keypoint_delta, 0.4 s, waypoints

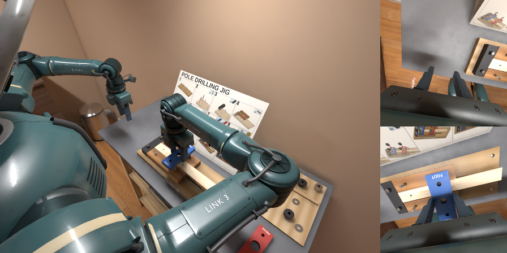R -52 504 424, 0 100 0, 71 0 -70, 45. L -291 475 623, -1 100 0, 72 0 -69, 47. Base. Camera 618, -2 66 75, 100 2 0

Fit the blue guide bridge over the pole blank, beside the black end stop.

R442497568506500495493501509 L500500500500500500500500500 B500500500
